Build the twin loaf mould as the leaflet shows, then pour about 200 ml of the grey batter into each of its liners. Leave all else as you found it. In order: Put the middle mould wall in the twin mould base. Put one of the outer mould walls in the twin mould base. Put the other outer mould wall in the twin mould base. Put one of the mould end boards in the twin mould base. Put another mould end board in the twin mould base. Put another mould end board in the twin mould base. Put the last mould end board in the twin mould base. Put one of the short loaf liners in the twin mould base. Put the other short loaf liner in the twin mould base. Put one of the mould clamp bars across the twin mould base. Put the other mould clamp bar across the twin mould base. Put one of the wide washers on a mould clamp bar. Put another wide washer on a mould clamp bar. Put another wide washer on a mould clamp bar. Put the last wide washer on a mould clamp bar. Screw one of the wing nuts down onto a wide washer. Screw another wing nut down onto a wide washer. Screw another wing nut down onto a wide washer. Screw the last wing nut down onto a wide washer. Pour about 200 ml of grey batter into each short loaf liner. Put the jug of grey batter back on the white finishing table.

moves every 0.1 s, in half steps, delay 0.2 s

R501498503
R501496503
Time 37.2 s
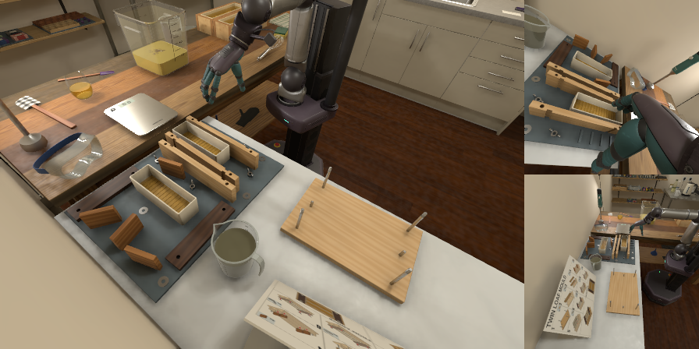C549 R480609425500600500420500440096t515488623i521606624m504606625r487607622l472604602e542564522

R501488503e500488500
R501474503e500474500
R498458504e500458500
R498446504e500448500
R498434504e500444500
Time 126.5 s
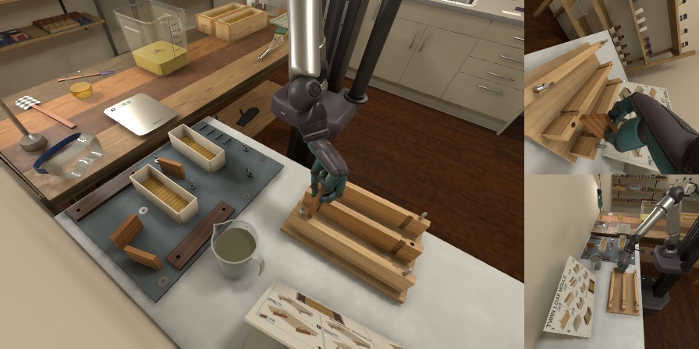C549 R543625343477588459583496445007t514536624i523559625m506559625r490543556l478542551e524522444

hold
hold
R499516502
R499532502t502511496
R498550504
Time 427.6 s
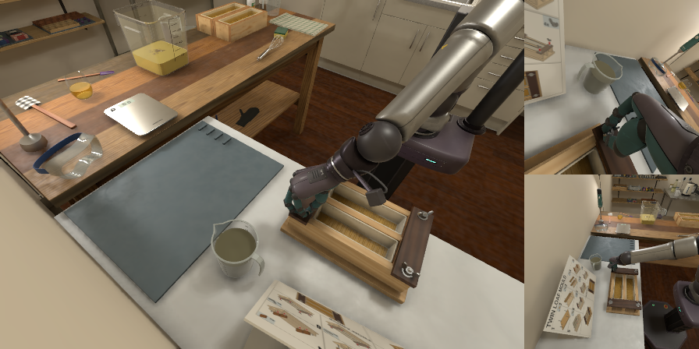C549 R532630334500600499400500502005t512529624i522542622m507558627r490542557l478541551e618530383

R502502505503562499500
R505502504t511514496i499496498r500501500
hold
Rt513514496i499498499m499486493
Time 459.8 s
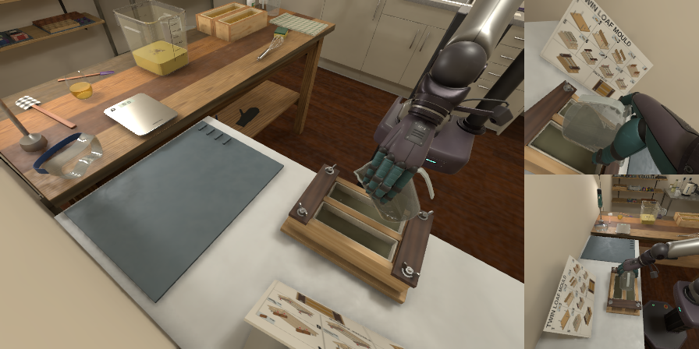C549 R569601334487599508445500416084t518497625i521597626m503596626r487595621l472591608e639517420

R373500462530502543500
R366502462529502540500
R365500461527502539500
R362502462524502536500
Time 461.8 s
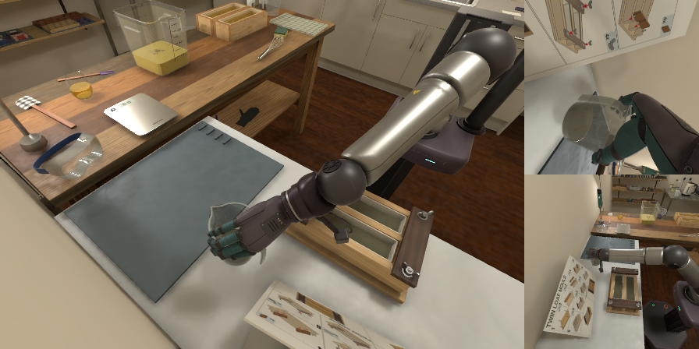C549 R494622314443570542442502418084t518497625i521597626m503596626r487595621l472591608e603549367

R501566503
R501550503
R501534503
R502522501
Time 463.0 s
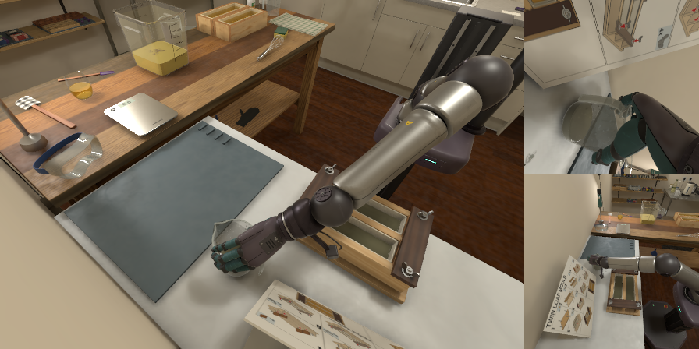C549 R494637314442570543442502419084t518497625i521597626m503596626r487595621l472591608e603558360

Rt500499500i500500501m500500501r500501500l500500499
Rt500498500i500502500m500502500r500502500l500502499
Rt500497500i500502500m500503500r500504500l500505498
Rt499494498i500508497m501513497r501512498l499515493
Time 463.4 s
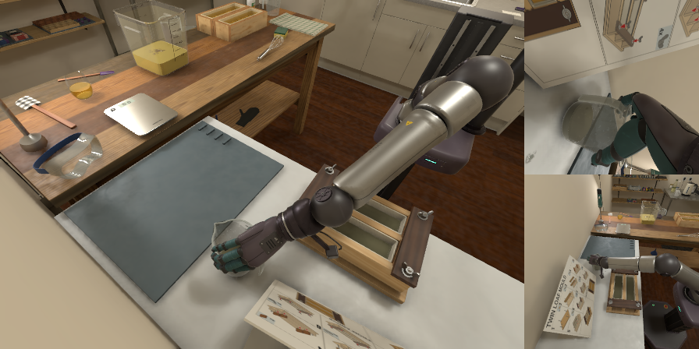C549 R494637314442570543442502418090t518494625i521600626m503598626r487597621l472591608e603558360

Rt498488494i500513494m501517495r501518495l500519489
Rt497487492i500513493m501512496r501512496l500513492
Rt498494496i500505497m500504498r500505498
Rt501500500m500499500
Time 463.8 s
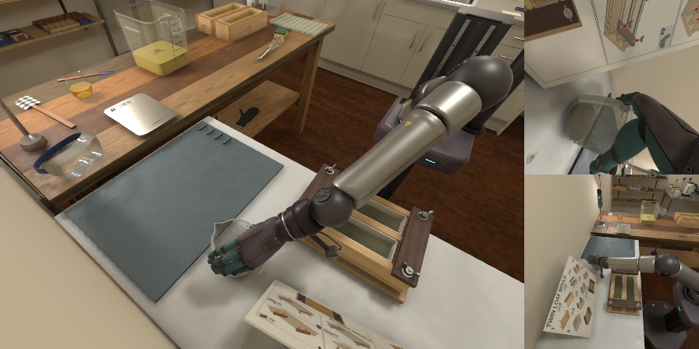C549 R494638314442570543442502419096t516480619i521613620m504614622r488614617l472610598e603558360

Rt501502502
Rt501501501i500498501m500499500
Rt499501500i500499501
hold
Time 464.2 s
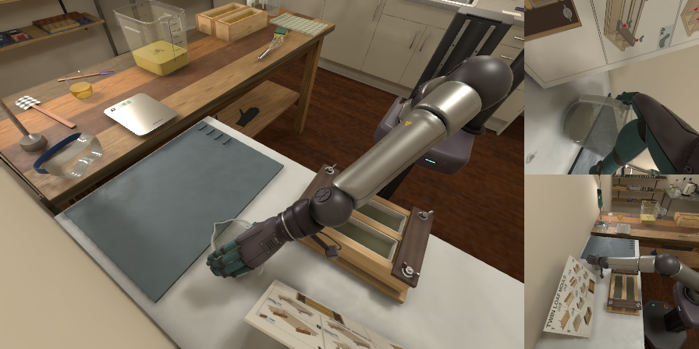C549 R494638314442570543442502419096t517480619i521613620m504614622r487614617l472611598e603558360

Rt499500500
hold
hold
hold
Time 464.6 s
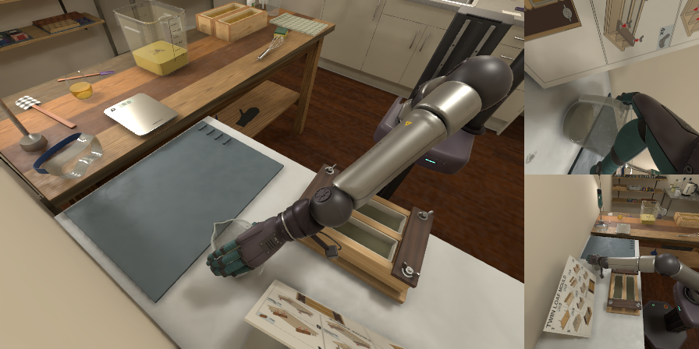C549 R494638314442570543442502419096t515481619i521613620m504613622r487614617l472611598e603558360

hold
R501490503
R501476503e495486513
R501450503e494474524
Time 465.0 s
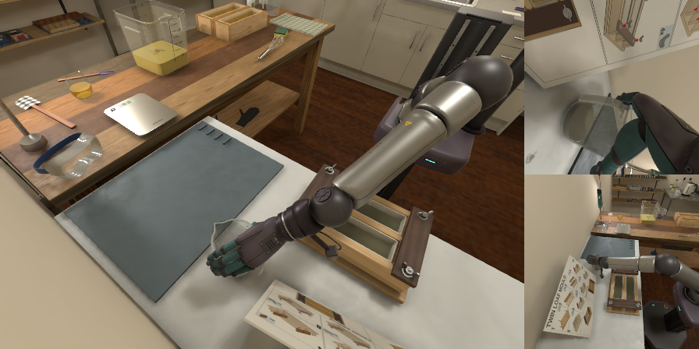C549 R494638314442570543442502419096t515481619i521613620m504613622r487614617l472611598e603558360

R499424502e494462534
R501396503e497452544
R502374505
R514374523
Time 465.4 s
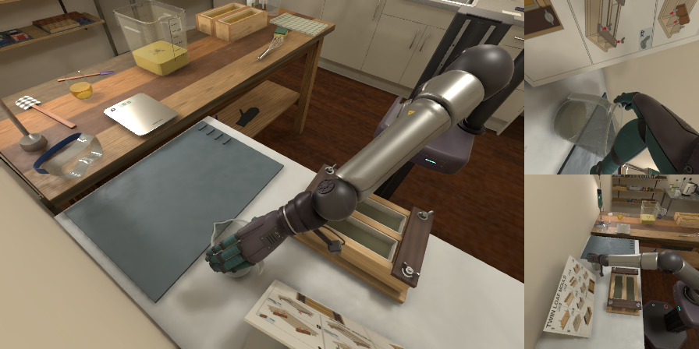C549 R494628314442570543442502418096t515481619i521613620m504613622r487614617l472611598e603552364

R536386550
R548414568
R552440572
R540464556
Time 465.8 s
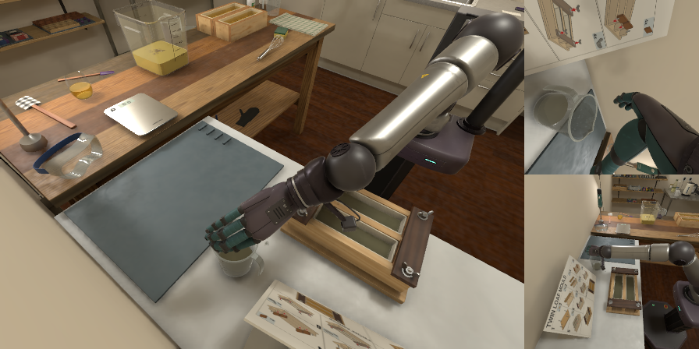C549 R497610320442570543442502418096t515481619i521613620m504613622r487614617l472611598e607541373

R525482534
hold
hold
hold
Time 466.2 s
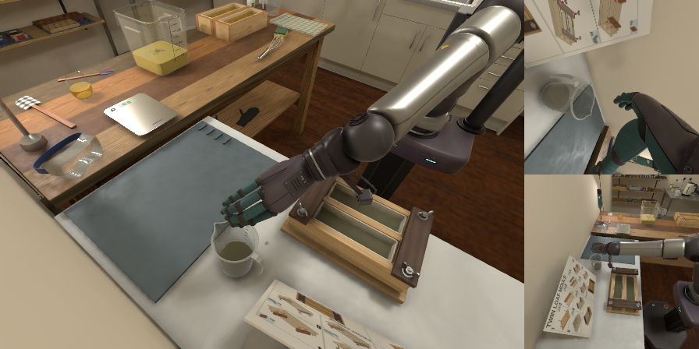C549 R502606326442570543442502418096t515481619i521613620m504613622r487614617l472611598e612535378

hold
hold
hold
hold
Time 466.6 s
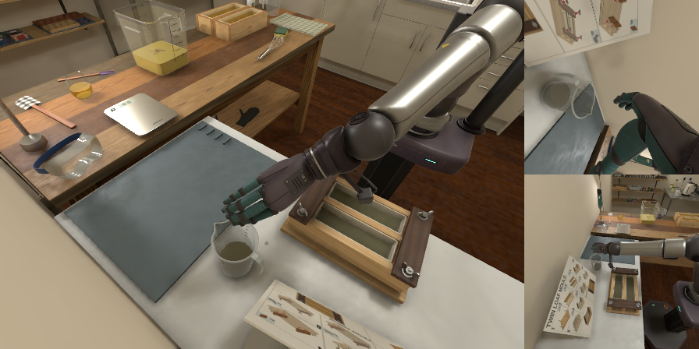C549 R503606327442570543442502418096t515481619i521613620m504613622r487614617l472611598e612535378

hold
hold
hold
hold
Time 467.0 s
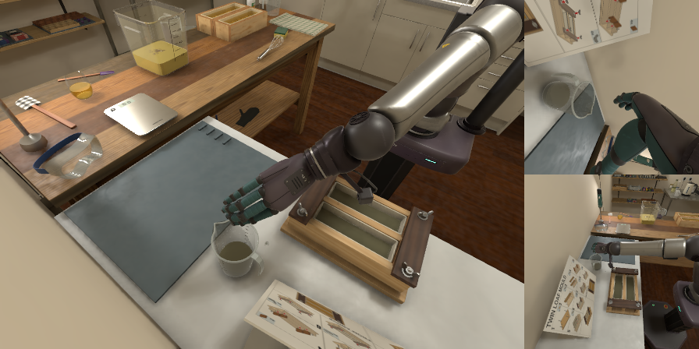C549 R503606327442570543442502419096t515481619i521613620m504613622r487614617l472611598e612535378

hold
hold
hold
hold
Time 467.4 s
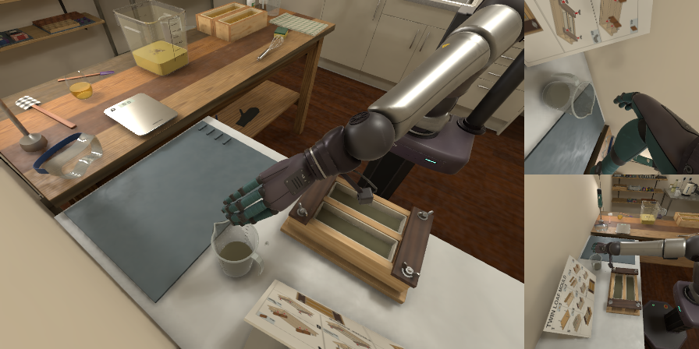C549 R503606327442570543442502419096t515481619i521613620m504613622r487614617l472611598e612535378

hold
hold
hold
hold
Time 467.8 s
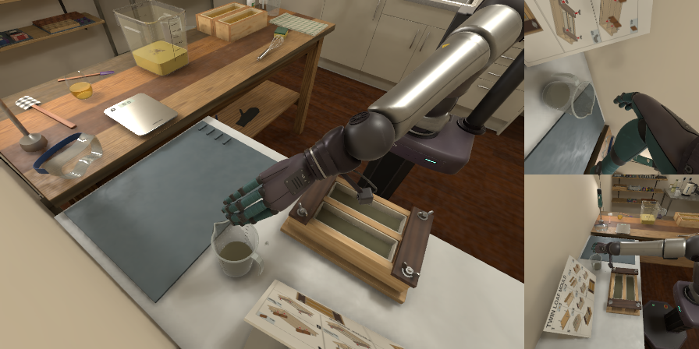C549 R503606327442570543442502419096t515481619i521613620m504613622r487614617l472611598e612535378

done
